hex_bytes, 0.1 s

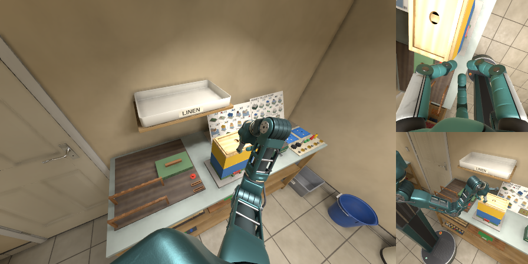R 214 467 411, 1 98 20, 22 19 -96, 23, tips 0 -20 152, 17 10 152, -18 10 153. Base. Head 55 42. Camera 1692, 0 67 74, 100 0 0

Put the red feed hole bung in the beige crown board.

7F77F77F8800800800D708008008008008008008008008008008008B8800800
